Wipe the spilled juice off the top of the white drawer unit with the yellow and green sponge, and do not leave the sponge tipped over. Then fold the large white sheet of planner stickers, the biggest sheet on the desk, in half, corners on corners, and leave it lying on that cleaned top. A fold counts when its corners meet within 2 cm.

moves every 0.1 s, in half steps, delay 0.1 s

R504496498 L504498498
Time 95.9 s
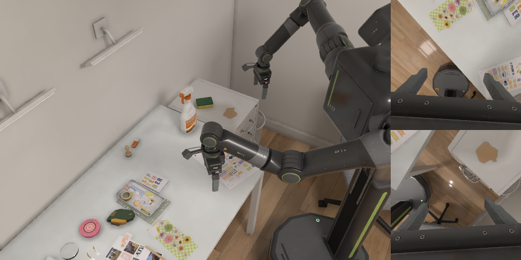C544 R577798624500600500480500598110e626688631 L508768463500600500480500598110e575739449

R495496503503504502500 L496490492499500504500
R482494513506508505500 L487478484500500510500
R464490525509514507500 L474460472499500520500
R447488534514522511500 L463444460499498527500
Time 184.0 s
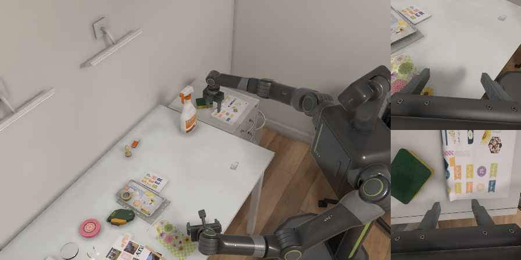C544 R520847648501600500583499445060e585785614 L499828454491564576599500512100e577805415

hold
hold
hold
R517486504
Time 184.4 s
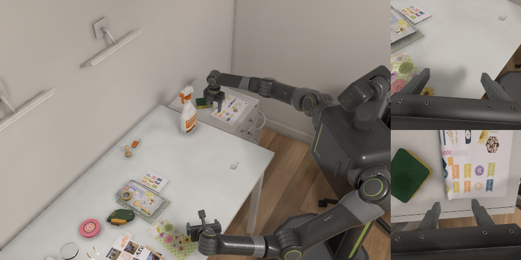C544 R520847647500600500583499445060e587785615 L499829453491564576599500512100e577805415

R532474511502500501503
R551464523
R565462531500500500512
R573470543
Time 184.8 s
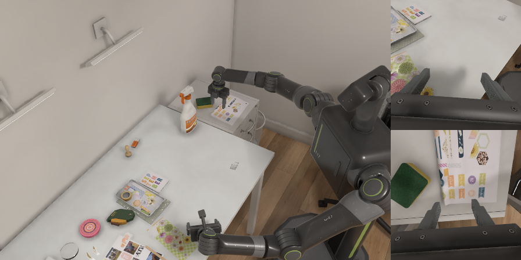C544 R528841651500600500583500445060e594780620 L499828454491564576599500512100e577805415

R577482551499500502521
R579488555
R580488556500500500509
R580488556
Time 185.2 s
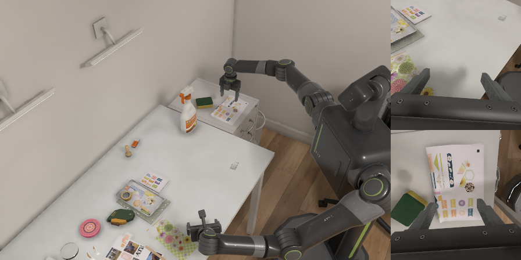C544 R545838663500600500583500445087e607768627 L499828454491564576599500512100e577805415

R579490555500500500509
R579492555
R580490554500500500508
R577490551
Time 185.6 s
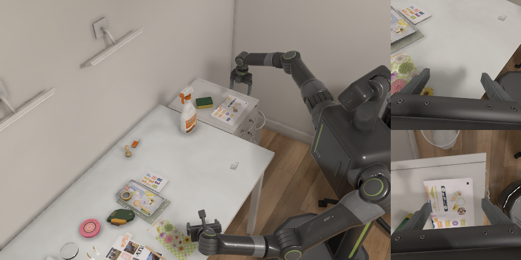C544 R562836676500600500583500445105e614759630 L499829454491564576599500512100e577805415

R569492548500500500503
R554494535
R537494522
R521496509
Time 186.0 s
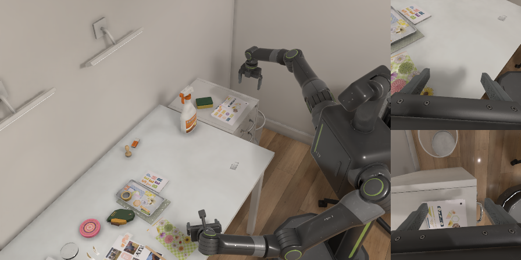C544 R575835685499600500583500445110e618757630 L499828454491564576599500512100e577805415

hold
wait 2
R502496497
hold
R501494496
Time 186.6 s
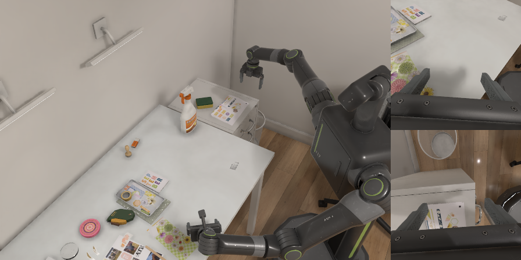C544 R576835686500600500583500445110e618757630 L499828454491564576599500512100e577805415

hold
hold
hold
hold
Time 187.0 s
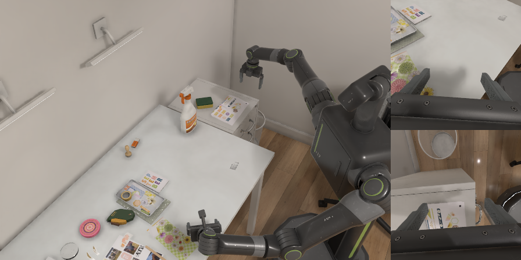C544 R576835686500600500583500445110e618757630 L499829454491564576599500512100e577805415

hold
hold
hold
hold
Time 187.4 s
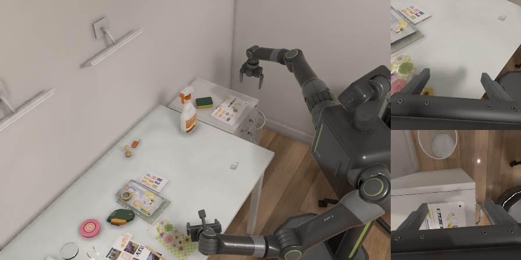C544 R576835686500600500583500445110e618757630 L499829454491564576599500512100e577805415

hold
hold
hold
hold
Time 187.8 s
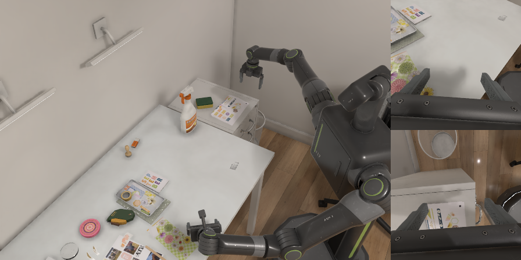C544 R576835686500600500583500445110e618757630 L499829454491564576599500512100e577805415

done
